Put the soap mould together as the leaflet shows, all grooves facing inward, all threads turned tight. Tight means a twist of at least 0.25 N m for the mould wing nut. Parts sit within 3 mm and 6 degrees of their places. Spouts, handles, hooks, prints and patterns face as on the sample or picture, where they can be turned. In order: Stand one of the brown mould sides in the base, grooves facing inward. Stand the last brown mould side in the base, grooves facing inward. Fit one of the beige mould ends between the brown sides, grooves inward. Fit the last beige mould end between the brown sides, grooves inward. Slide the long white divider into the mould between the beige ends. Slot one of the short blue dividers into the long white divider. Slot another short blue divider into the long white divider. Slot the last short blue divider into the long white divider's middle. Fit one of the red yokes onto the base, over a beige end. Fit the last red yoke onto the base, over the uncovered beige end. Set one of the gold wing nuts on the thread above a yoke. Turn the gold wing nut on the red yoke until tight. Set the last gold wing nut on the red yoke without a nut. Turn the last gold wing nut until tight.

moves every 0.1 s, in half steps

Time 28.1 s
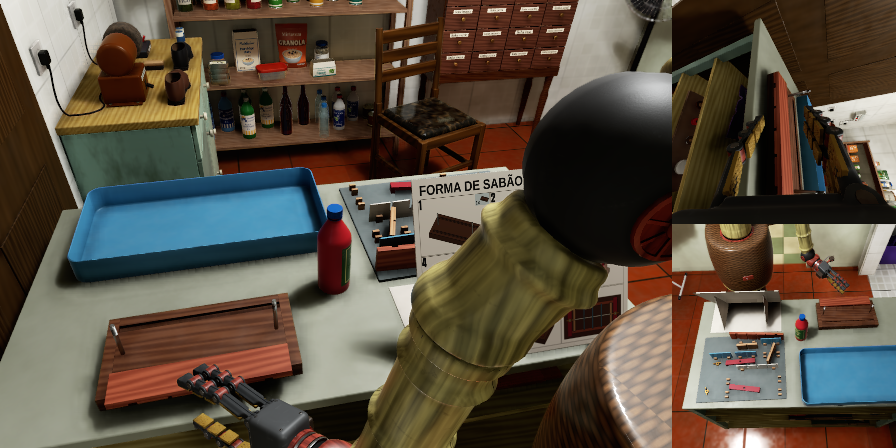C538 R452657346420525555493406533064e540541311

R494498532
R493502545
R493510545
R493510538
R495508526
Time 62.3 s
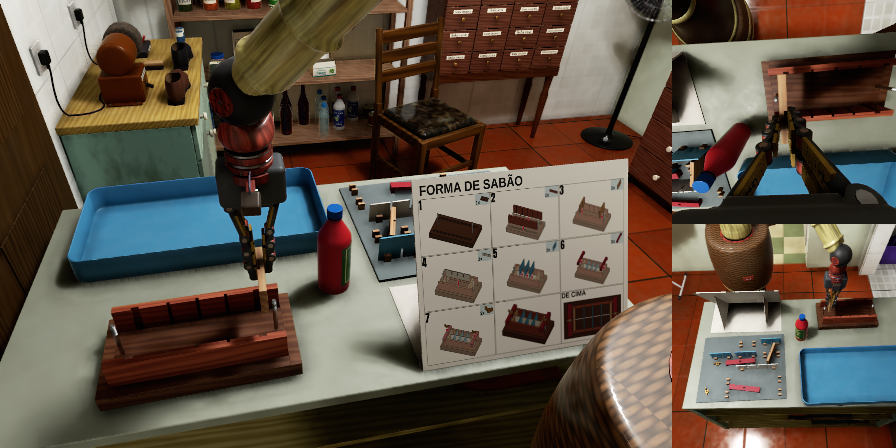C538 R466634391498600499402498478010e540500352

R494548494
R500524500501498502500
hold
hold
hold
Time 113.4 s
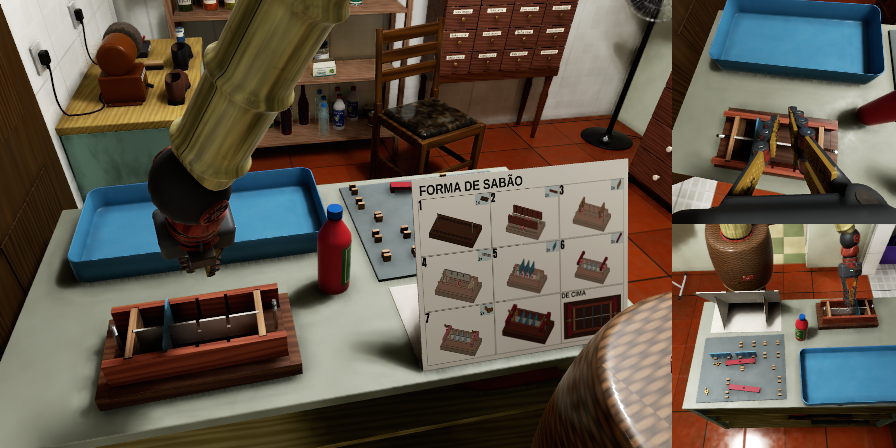C538 R446630390476584549591502542015e525491338

R565466582502470499500
R565468582500470500500
R565470582500470500500
R567470581500472500500
R567470581500472500500
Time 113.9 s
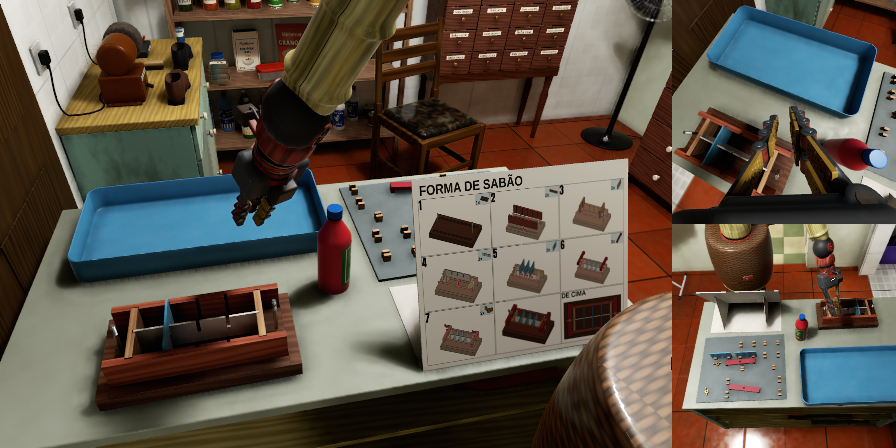C538 R462622412463584540576502565018e542482351

R569472580500470500500
R573476579502470499500
R579484573502470499500
R581490570500470500500
R586496566500470500500
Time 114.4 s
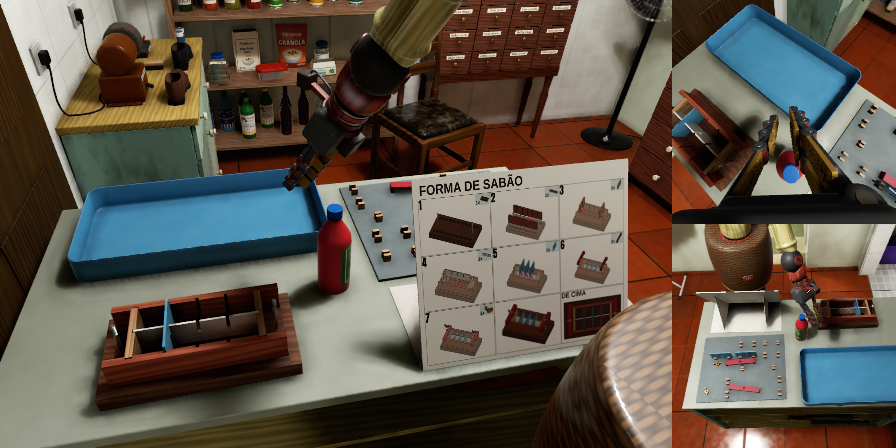C538 R481618433453584529554502584018e560481362

R590500562500470500500
R593508555500470500500
R594512550500470500500
R597520543500470500500e545530550
R598524540502470499500
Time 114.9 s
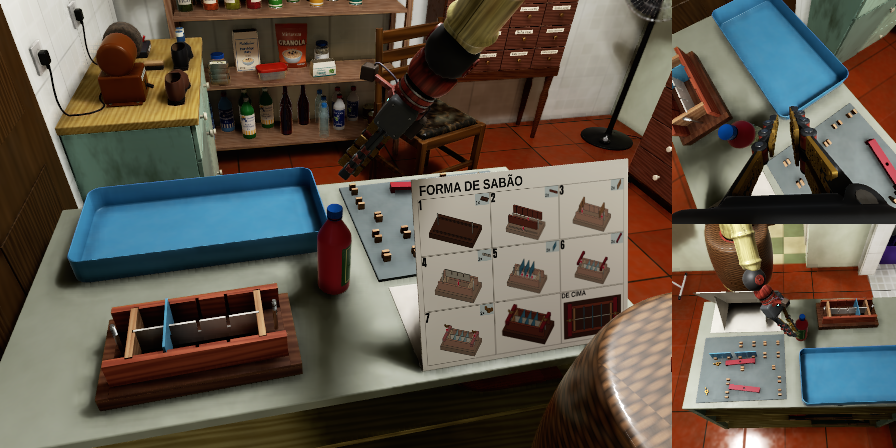C538 R505622447447583515529502596018e574485374

R601530534502470499500
R598526533500470500500
R601532529500470500500
R600532532500472500500
R599532530499472498500
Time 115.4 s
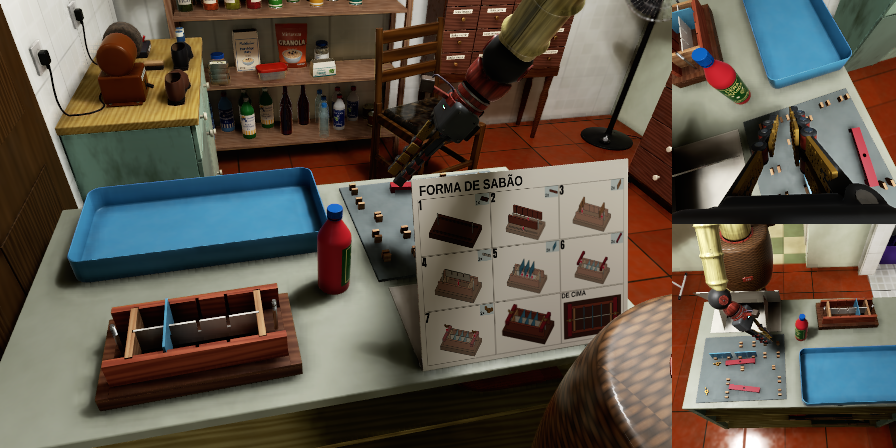C538 R531630456444583500502501600018e586493388

R599532530501470497500
R597534531502470499500
R596538530500474500500
R588538528500480500500
R578538522502488499500
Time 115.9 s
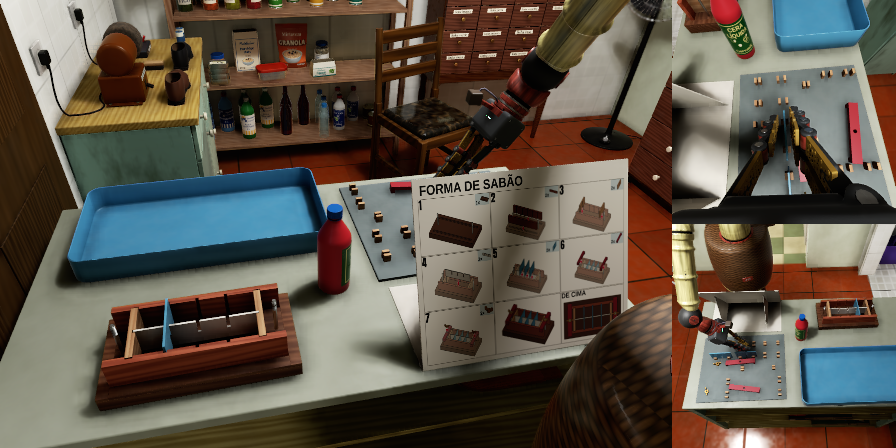C538 R556641465445583487479501598018e599505401

R554534516501494497500
R531528509
R511516503
R503504498502500499500
hold
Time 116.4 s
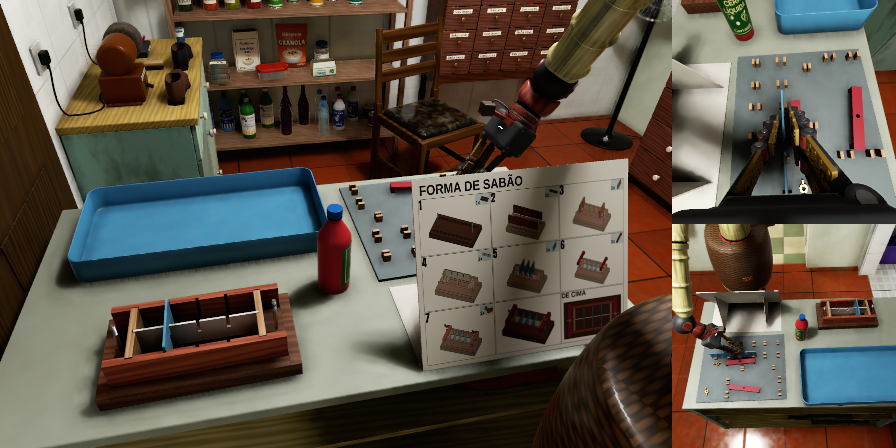C538 R562646467446583486477501597018e603511405

hold
hold
hold
R496498498
R493498497
hold
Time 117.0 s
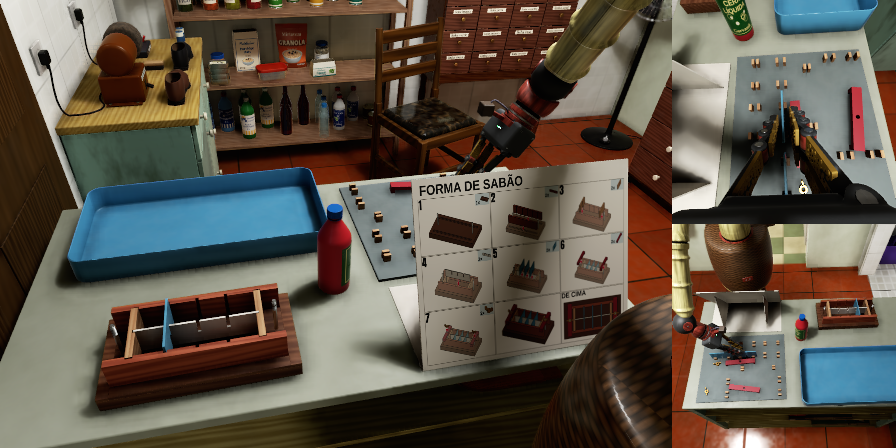C538 R562646467446583487477501597018e602511405

hold
hold
R500510496
R499524494
R499534494498500501500
R499534498
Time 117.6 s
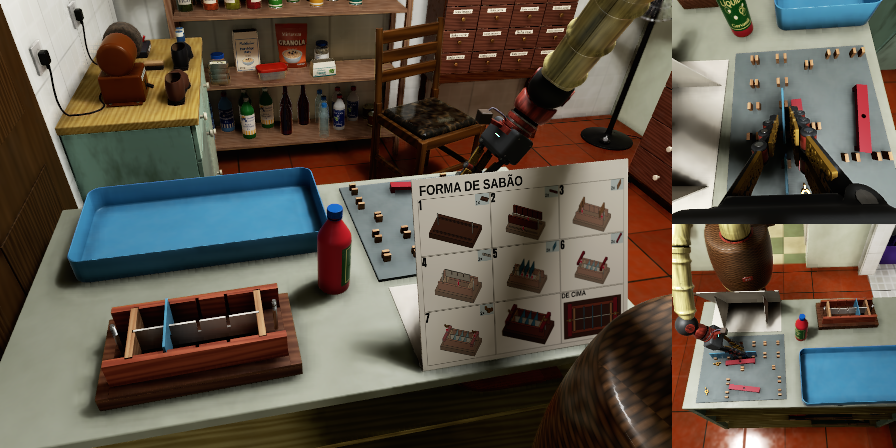C538 R561651467446583486477501597018e602515407

R501530497
R501522497
R499510498
R498502497
hold
